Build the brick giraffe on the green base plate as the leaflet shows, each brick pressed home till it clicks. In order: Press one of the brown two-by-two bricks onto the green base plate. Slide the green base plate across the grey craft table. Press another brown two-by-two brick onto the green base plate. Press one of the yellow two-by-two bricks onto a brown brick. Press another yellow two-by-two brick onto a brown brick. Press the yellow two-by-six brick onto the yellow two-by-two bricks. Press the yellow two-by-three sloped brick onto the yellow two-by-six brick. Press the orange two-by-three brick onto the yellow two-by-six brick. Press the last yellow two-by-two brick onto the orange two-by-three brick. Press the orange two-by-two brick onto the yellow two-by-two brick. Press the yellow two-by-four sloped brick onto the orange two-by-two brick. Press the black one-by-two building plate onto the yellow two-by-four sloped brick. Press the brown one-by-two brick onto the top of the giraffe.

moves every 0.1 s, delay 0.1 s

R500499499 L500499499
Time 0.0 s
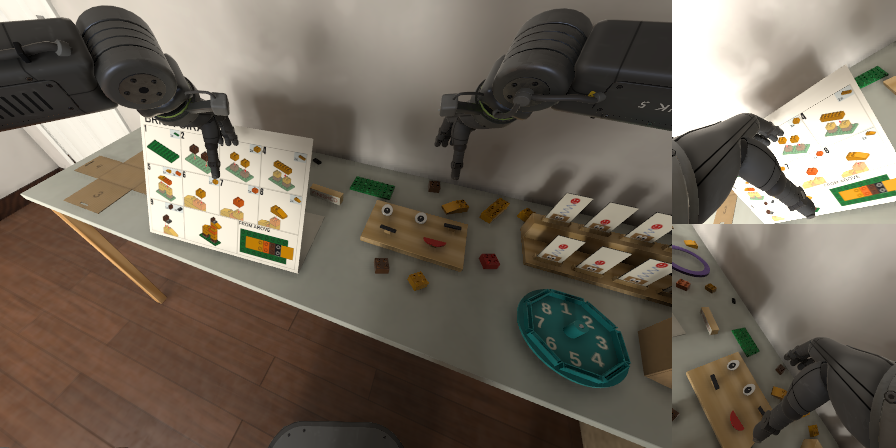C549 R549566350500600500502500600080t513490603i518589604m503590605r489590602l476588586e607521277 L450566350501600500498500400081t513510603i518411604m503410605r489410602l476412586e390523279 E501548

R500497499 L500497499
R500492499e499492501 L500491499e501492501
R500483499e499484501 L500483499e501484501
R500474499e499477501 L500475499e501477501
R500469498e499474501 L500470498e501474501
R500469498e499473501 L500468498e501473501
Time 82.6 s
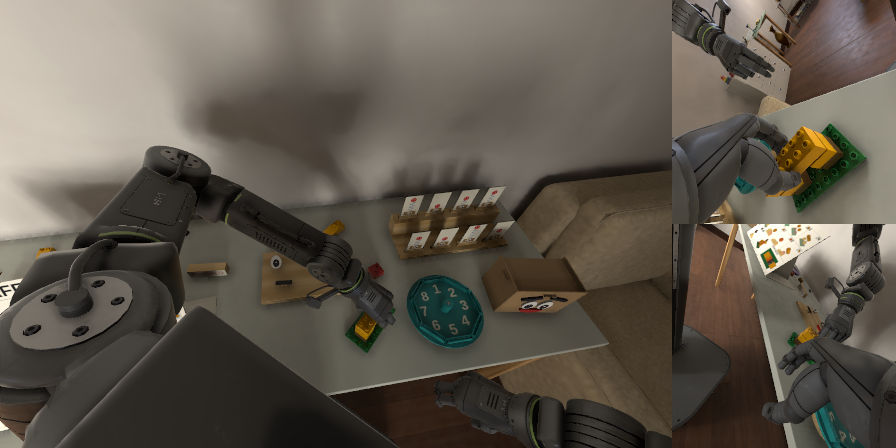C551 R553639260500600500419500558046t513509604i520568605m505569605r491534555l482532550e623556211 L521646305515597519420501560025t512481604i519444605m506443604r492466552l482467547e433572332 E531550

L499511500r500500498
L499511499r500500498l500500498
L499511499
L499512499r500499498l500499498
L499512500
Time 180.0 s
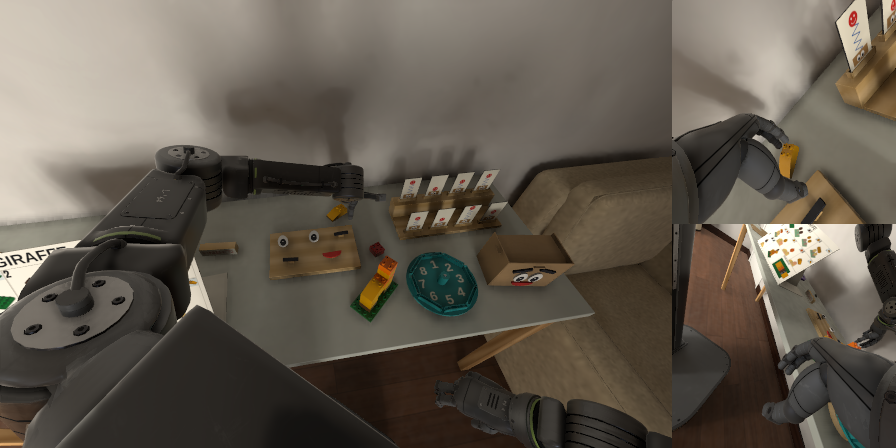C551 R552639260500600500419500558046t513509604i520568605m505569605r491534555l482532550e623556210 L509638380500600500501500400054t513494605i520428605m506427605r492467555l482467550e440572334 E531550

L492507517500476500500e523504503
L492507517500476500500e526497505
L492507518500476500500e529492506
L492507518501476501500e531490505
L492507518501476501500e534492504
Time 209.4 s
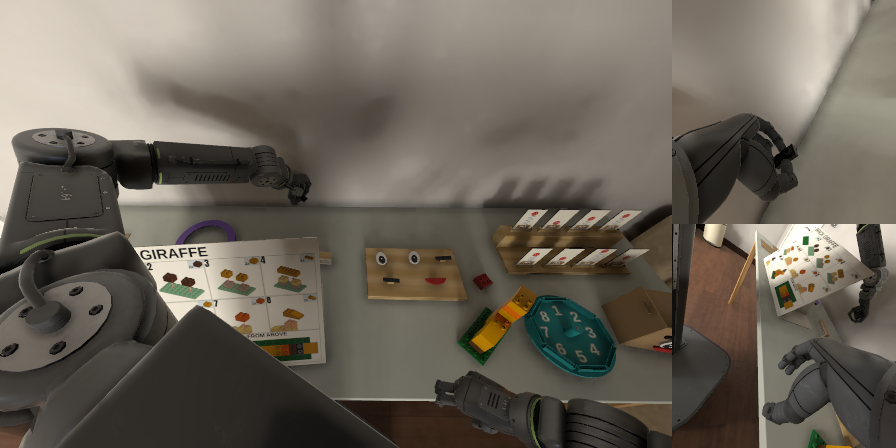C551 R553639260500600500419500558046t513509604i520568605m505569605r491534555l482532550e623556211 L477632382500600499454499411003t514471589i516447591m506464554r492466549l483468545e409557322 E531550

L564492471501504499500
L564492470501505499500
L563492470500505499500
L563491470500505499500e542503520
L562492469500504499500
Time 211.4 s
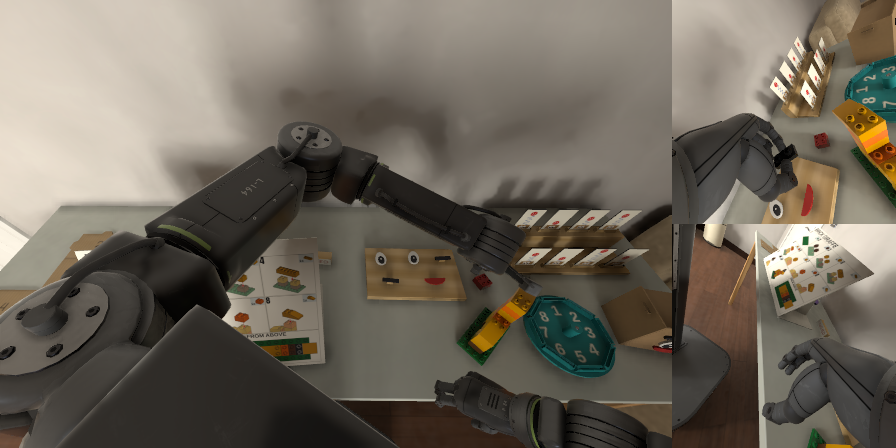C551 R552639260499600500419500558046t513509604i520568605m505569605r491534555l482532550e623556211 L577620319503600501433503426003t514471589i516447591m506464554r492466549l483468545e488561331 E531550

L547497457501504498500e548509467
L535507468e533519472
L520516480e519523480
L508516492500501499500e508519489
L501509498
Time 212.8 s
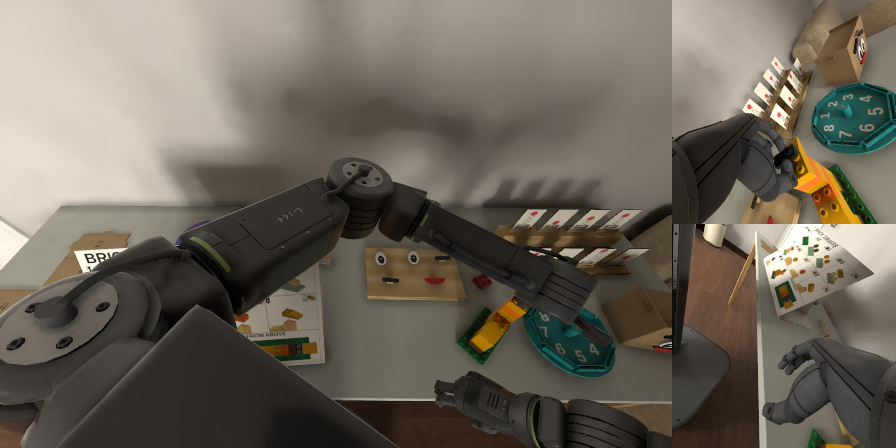C551 R552639260499600500419500558046t513509604i520568605m505569605r491534555l482532550e623556211 L593623305505600502430505429003t514471589i516447591m506464554r492466549l483468545e505568318 E531550

hold
L498500500
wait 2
L499499500
L499500500
L499502499501499500500
L499504499e502508496
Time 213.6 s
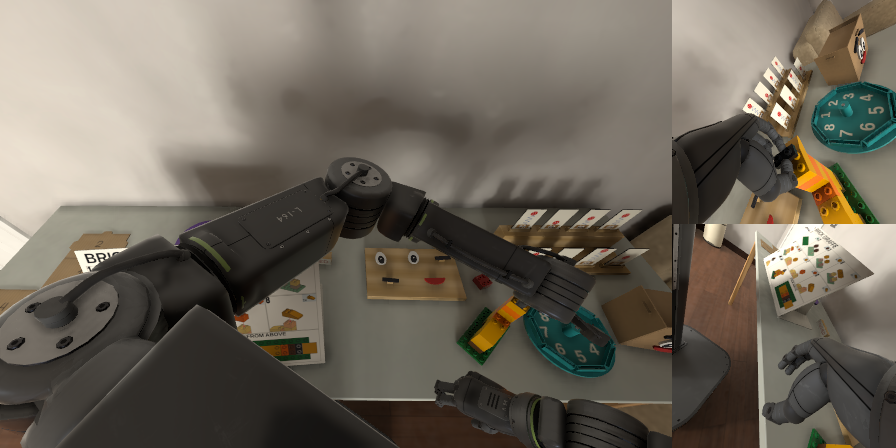C551 R552639260499600500419500558046t513509604i520568605m505569605r491534555l482532550e623556211 L593623305505600502430505429003t514471589i516447591m506464554r492466549l483468545e505568319 E531550

L499503499501499501500e501512495
Le500512496
L499501500
L499501500
L499501500
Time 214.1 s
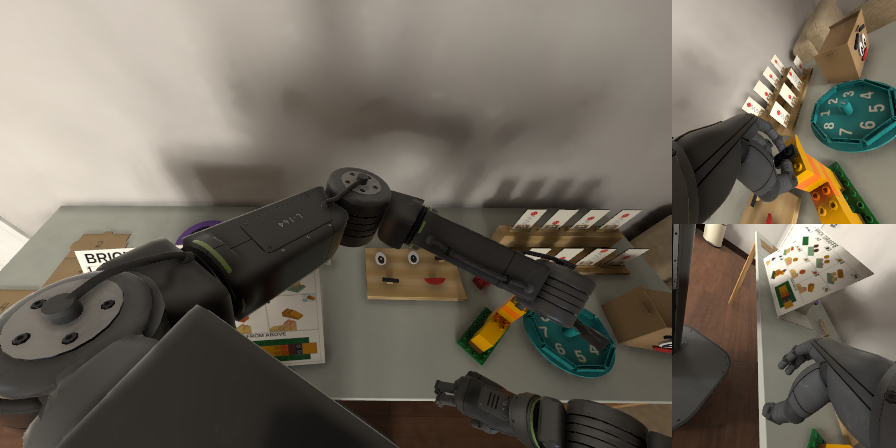C551 R552639260499600500419500558046t513509604i520568605m505569605r491534555l482532550e623556211 L593625305504600503430505428003t514471589i516447591m506464554r492466549l483468545e505572317 E531550

L499501500
hold
hold
Lt501495497i500504498l499500500
Lt500498499i500502499l500500501
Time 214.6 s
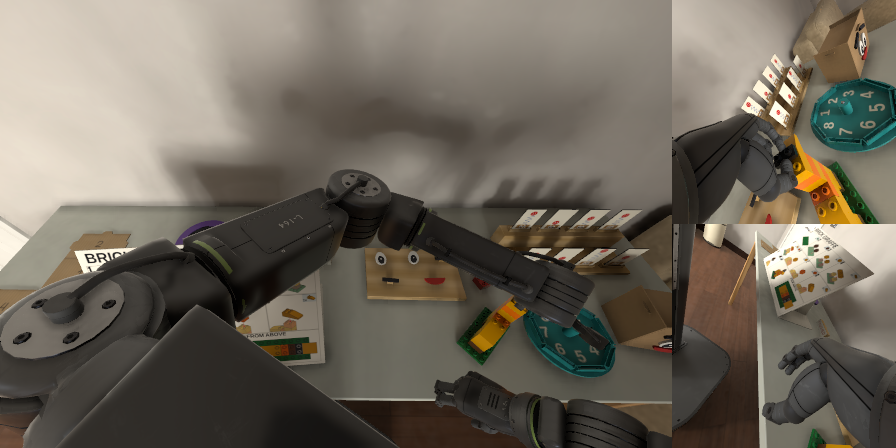C551 R552639260499600500419500558046t513509604i520568605m505569605r491534555l482532550e623556211 L593625305504600503430505428003t514471589i516447591m506464554r492466549l483468545e505572317 E531550

L498499499t500501500i500499500l501500500
Lt500502500l501500500
Lt500502500i500498500
Lt500503501i500498500
L499499500t500504501i500496500
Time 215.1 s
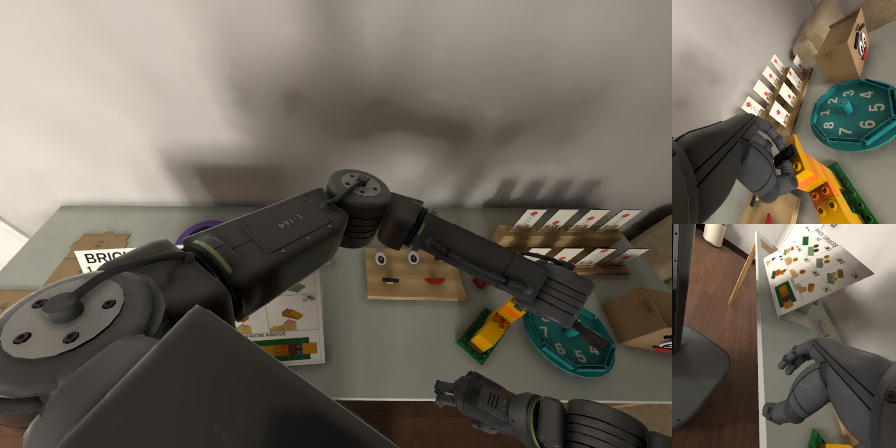C551 R552639260499600500419500558046t513509604i520568605m505569605r491534555l482532550e623556211 L593625305504600503431505428006t514473589i516445591m506464554r492466549l483468546e505572317 E531550

Lt500504502i500498500
L499499500t500504501
Lt500503500
hold
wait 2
L498492500
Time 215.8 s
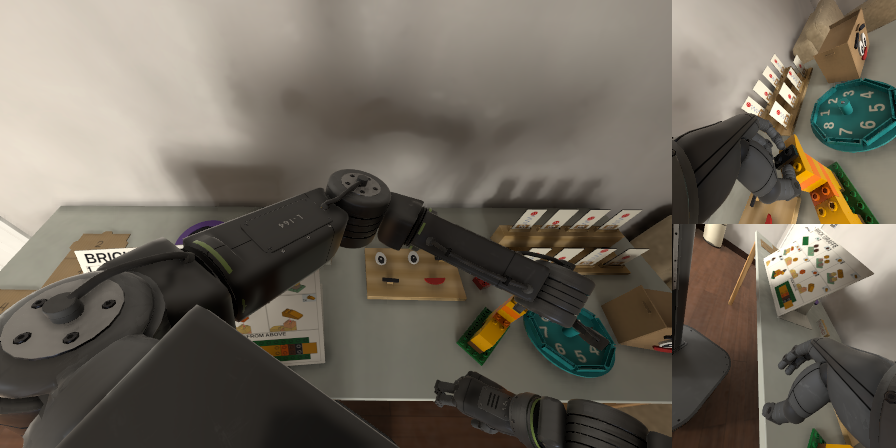C551 R552639260499600500419500558046t513509604i520568605m505569605r491534555l482532550e623556211 L593625305504600503430505428012t514478590i516443591m506464554r492466549l482468546e505572317 E531550

L498483499t500499500
L498478498499502500500t500499500i499500500m500500503r500500502l500500501
L497478496499504502500t500500501m500500505l500500503
L496484494498506503500i498500500m500500505r500499504l500500502
L496490493498506504500t500501500m500500505r500500503
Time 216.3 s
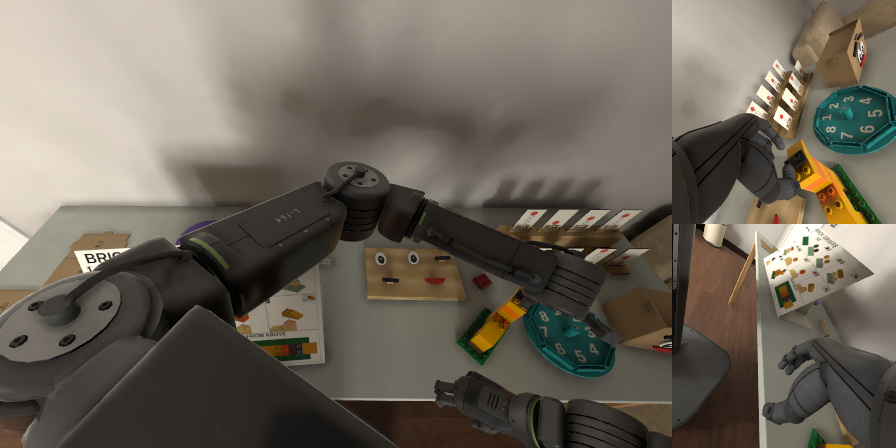C551 R552639260499600500419500558046t513509604i520568605m505569605r491534555l482532550e623556211 L592619304503600502429503430012t514478590i515443591m506464557r492466551l482468547e505569318 E531550

L497495495499505503500t500501500m500500504r500500504l500500501
Lr500500502
Lr500500502
Ll501499501
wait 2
Li503507502m499503504
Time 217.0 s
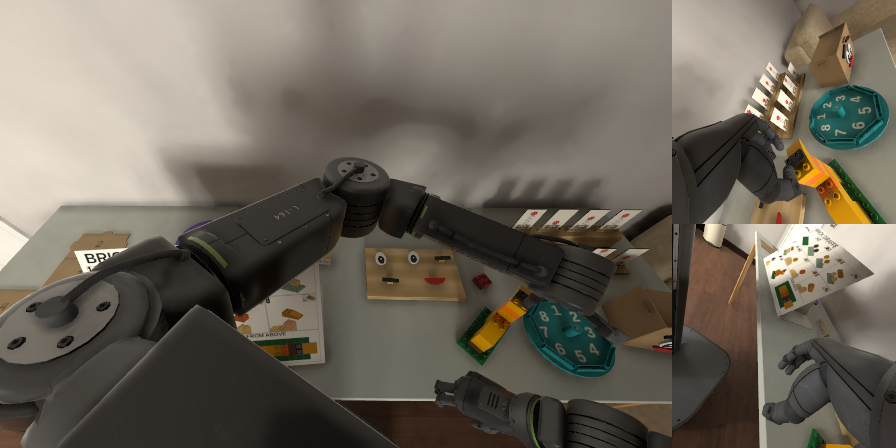C551 R552639260499600500419500558046t513509604i520568605m505569605r491534555l482532550e623556211 L592617303500600501425500434013t514479590i514443591m506464562r492466556l483468549e505568319 E531550

Lm499499507
Li503507502m499496509
Li501507501m500495510
Li500507501m500497508
Li500507501m500499506
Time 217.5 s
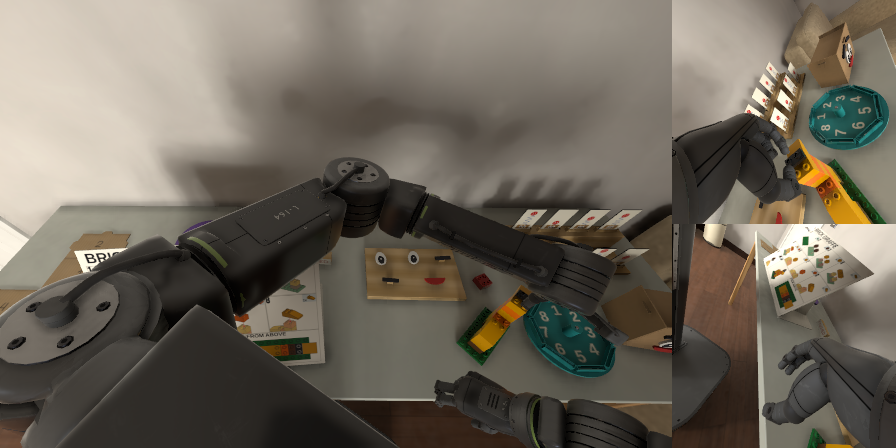C551 R552639260499600500419500558046t513509604i520568605m505569605r491534555l482532550e623556211 L592617303500600501425500434010t514479590i518452594m505461573r492466556l483467549e505568319 E531550

Li500507500m500500505
Li500507500m500500505
Li500504501m500500505
Li500501502m500500505
Li500498503m499499505
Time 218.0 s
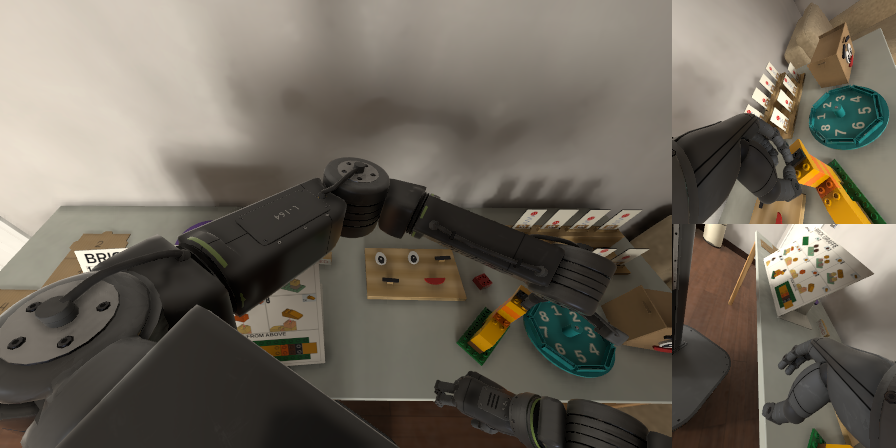C551 R552639260499600500419500558046t513509604i520568605m505569605r491534555l482532550e623556211 L592617303500600501425500434005t514479590i517461596m505461582r492466556l483467549e505568319 E531550

Li500497503m499499505
Li500497503m499499505
Li500497503m500499505
Li500497503m500499505
L498500499i500497503m500498505
Li500496503m500498505
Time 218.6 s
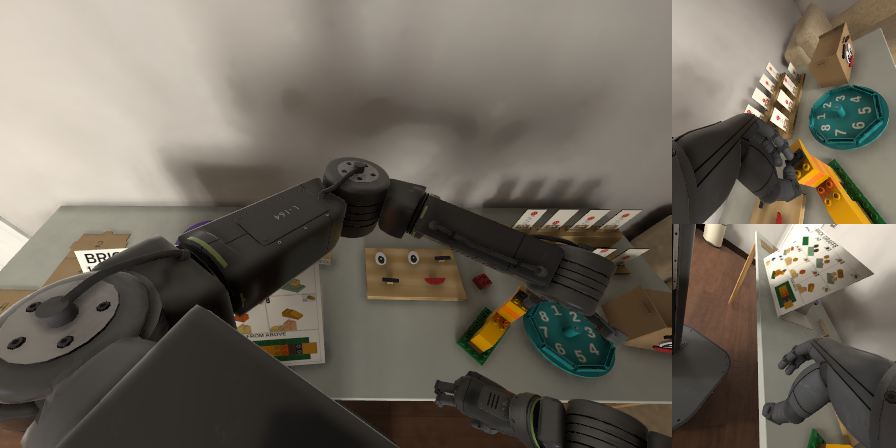C551 R552639260499600500419500558046t513509604i520568605m505569605r491534555l482532550e623556211 L592617303500600501425500434009t514479590i518456602m504459592r492466556l483467549e505568319 E531550

L498501499i500496503m500498505
L499501500i500496502m500497505
L499501500m500497504
Lm500497504
L499501499m500497504
